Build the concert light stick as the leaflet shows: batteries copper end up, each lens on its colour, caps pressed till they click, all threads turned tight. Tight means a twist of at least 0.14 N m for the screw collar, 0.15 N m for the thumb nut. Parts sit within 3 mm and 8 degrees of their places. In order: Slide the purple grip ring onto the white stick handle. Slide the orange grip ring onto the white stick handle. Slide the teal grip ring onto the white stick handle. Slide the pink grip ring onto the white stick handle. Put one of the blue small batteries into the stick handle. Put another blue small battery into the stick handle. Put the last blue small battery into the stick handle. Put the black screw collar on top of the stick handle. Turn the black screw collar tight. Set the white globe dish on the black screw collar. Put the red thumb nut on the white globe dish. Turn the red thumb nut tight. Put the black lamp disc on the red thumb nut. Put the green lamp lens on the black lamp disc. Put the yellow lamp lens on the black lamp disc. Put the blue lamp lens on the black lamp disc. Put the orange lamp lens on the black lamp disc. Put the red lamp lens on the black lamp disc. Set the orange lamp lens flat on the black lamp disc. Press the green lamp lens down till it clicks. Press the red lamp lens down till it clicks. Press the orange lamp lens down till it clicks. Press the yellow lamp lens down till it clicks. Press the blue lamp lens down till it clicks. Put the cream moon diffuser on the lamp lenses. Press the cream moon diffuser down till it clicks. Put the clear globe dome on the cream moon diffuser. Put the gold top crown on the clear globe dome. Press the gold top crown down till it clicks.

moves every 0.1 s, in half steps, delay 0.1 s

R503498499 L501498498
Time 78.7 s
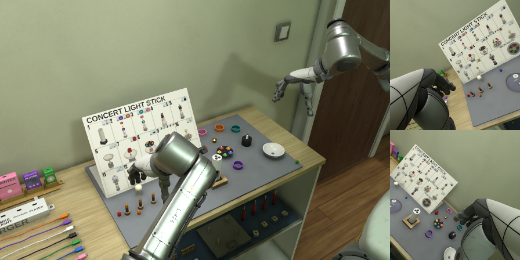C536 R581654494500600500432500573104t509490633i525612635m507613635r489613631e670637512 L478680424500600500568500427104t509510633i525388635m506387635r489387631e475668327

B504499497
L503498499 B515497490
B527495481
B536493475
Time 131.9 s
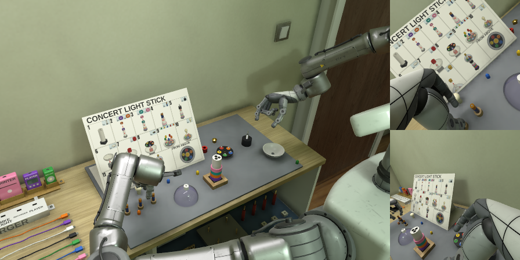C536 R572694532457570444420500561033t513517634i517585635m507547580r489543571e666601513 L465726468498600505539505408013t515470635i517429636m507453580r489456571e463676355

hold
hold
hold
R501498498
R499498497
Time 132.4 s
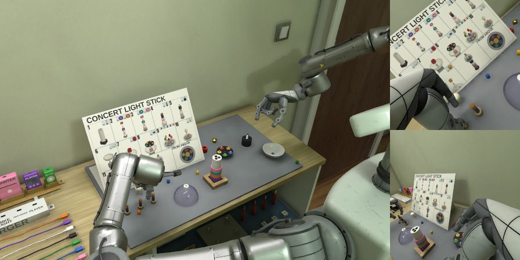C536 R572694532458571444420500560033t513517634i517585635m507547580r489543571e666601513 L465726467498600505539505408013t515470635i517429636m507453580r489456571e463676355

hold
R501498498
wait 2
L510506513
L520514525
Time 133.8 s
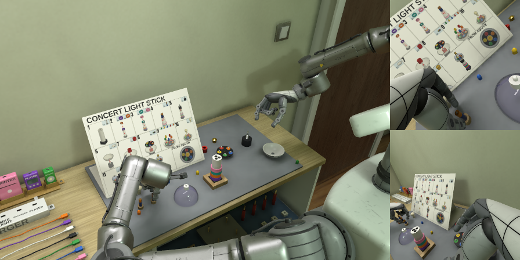C536 R571694532458571444420500560033t513517634i517585635m507547580r489543571e666601513 L470735474498600505539505408013t515470635i517429636m507453580r489456571e464682362

Lt501496500i500503500
Lt501493500i500506500
Li500506500
Lt501495500i501506500
Lt501495500i501506500
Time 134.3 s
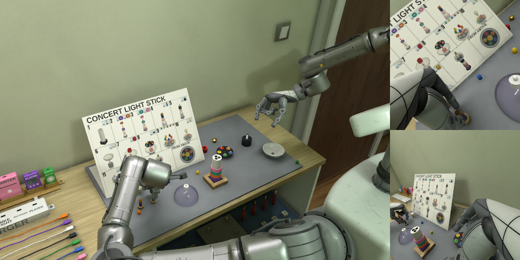C536 R571694532458571444420500560033t513517634i517585635m507547580r489543571e666601513 L469735474498600505539505408004t516464635i517434636m507453580r489456571e464682362

Lt501495500i501506500
Lt500499500
Lt501494498i501507497m500500499r500500499
Lt501488496i501512495m500500497r500500497
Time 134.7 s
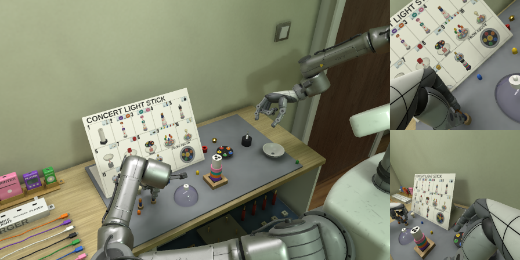C536 R571694532458571444420500560033t513517634i517585635m507547580r489543571e666601513 L470734474498600505539505408000t516462635i518438637m507453580r489456571e464682362

Lt502484494i502514494m500500496
L503494499t501485495r500500497
L506476500t501485495i502515495m500500497r500500497
L513458505499502502500t501485495m500500497r500500497
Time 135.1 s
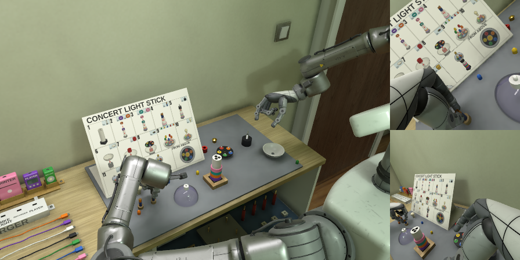C536 R571694532458571444420500560033t513517634i517585635m507547580r489543571e666601513 L470734474498600505539505408000t517460634i517440636m507453576r489456568e464682362

L538448517499506502500t501485495m500500497r500499497
L563448532500510500500t501485495m500500497r500499497
L574448540500512500500t501485495i503515494m500500497r500499497
L578446542500514500500t501485495m500500497r500499497
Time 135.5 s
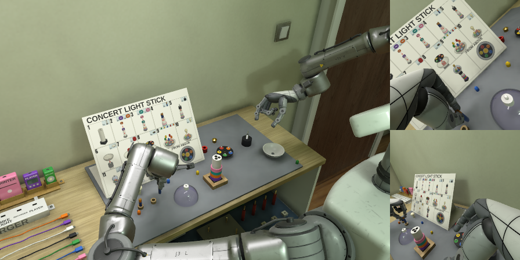C536 R571694531458571444420500560033t513517634i517585635m507547580r489543571e666601513 L477725478498600505535505407000t517461634i517440636m507453573r489455564e463678368

L581446541500514500500t501485495m500500497
L581446539499514497500t501485495m500499497r500499498e512492574
L581446541499514497500t501485495e515494575
L579446540500514500500t501485495
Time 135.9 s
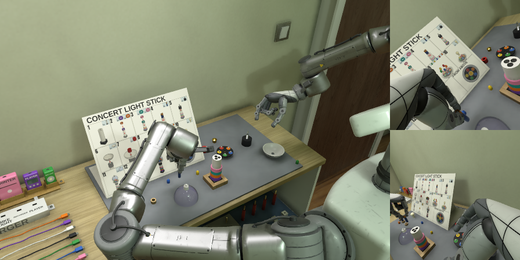C536 R571694532458571444420500560033t513517634i517585635m507547580r489543571e666601513 L494714487499600504526504403000t517461634i518440636m507452569r489454561e464676382

L579448540500514500500t501485495
L581452541500514500500t501485495
L582462542500514500500t501485495
L579480540501514498500t502485495
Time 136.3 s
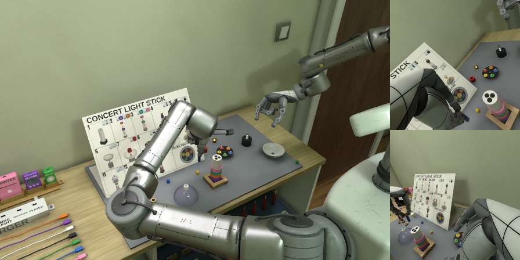C536 R571694532458571444420500560033t513517634i517585635m507547580r489543571e666601513 L511703497499600504515504401000t517461634i518440636m507452568r489454560e468671399

L558500527501512498500t502485495
L533512515502510501500t502485495
L515512506t502485495
Lt502485495
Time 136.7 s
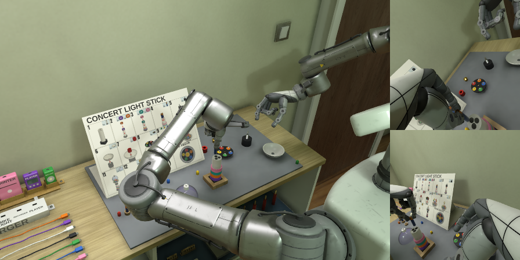C536 R571695532457571444420500560033t513517634i517585635m507547580r489543571e666601513 L524702504499600504506504400000t517461634i518440636m507452568r489454560e473671409

L500498496501500498500t502485495
hold
hold
hold
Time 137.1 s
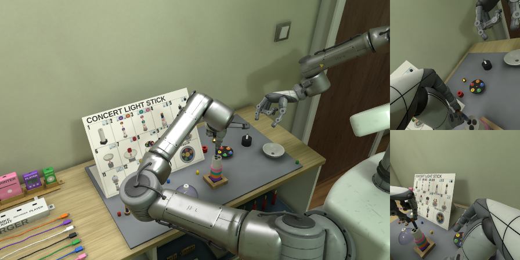C536 R571694532457571444420500560033t513517634i517585635m507547580r489543571e666601513 L525702504500600504505504400000t517461634i518440636m507452568r489454560e473671409

hold
L497498497
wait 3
L500500496502500501500
L499504493504500500500e499514493
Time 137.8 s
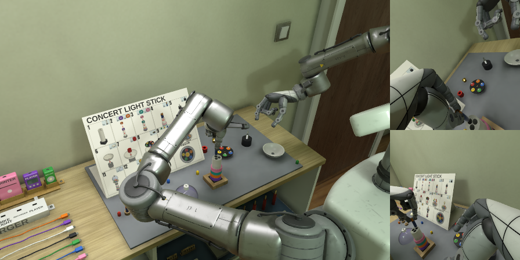C536 R571694532457571444420500560033t513517634i517585635m507547580r489543571e666601513 L524702504500600504505504400000t517461634i518440636m507452568r489454560e473671409

L499508493e500518494
L500510496502500501500
L501508498
L501508498
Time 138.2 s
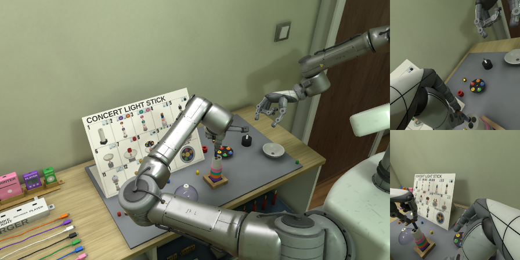C536 R571694532458571444420500560033t513517634i517585635m507547580r489543571e666601513 L524704503500600506505506400000t517461634i518440636m507452568r489454560e473674408

L501504498
hold
hold
L499514497
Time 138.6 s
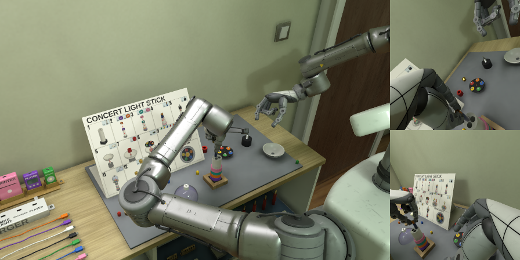C536 R571694532458571444420500560033t513517634i517585635m507547580r489543571e666601513 L524706503500600506505506400000t517461634i518440636m507452568r489454560e473674408

L499530497
L500530496
L501520496
L501510498
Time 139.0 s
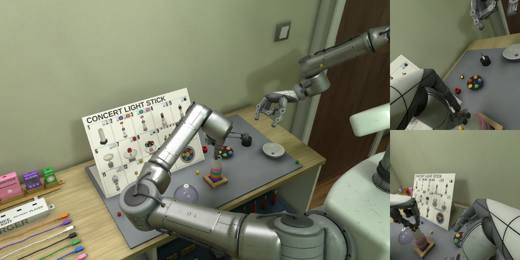C536 R571694532458571444420500560033t513517634i517585635m507547580r489543571e666601513 L524711503500600506505506400000t517461634i518440636m507452568r489454560e473677407

hold
hold
L499498497500502500500t502488496i501511496
Lt500496499i500504499
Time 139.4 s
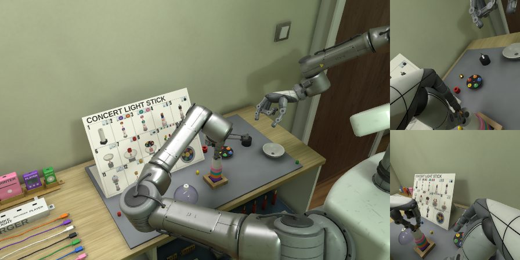C536 R571694532457571444420500560033t513517634i517585635m507547580r489543571e666601513 L524712503500600506505506400000t517461634i518440636m507452568r489454560e473678407

L499498497500502500500t500501500i501500500
L500496496500504500500i501500500
L501496496500504500500t500501500i500499500
L499492497
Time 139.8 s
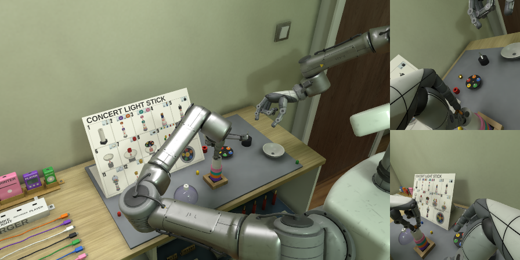C536 R571694532457571444420500560033t513517634i517585635m507547580r489543571e666601513 L524712503500600506503506400001t516463635i519438636m507452568r489454560e473678406

L494478493t500502499i500497499
L482464486500498500500t499506499i499493499m500501503r500501503
L454474469500492500500t499508500i499491500m500503505r500501506
L428494454500488500500t499505500i498493500m500501508r500501506e471500437
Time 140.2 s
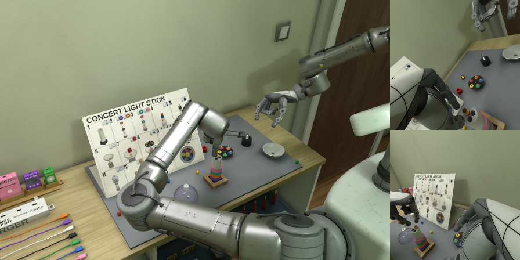C536 R571694532457571444420500560033t513517634i517585635m507547580r489543571e666601513 L521707502500600506504506400007t516466634i518433635m507452570r489454562e472675405

L416512445500486500500i499497500m500500505r500501506e472512424
L414520446500486500500m500500503r500501505
L416526447500488500500m500500502r500501504
L418526448500488500500m500500502
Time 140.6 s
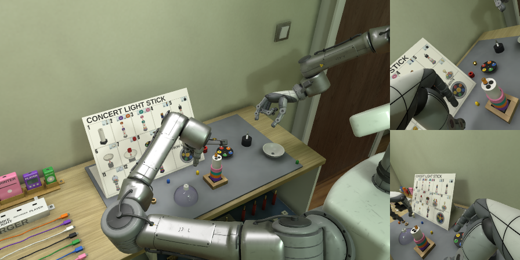C536 R571694532458571444420500560033t513517634i517585635m507547580r489543571e666601513 L503710490499600506514506401013t515470634i517428636m507454576r489456570e466676389

L416526447497486501500m500500502
L416526447497486501500m500500502
L418526448500486500500m500500502
L418526448500486500500m500499502
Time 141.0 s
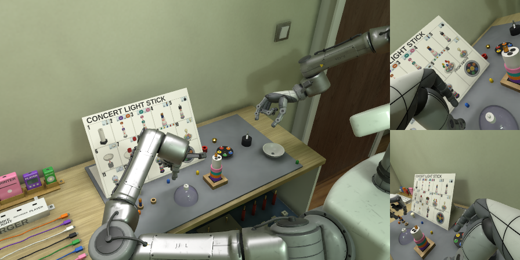C536 R571694532457571444420500560033t513517634i517585635m507547580r489543571e666601513 L485716479499600505524505403013t515470634i517428636m507454578r489456571e463675372

L418524448500488500500
L418526448500488500500e502504441
L419526448499486502500
L425524451499486502500
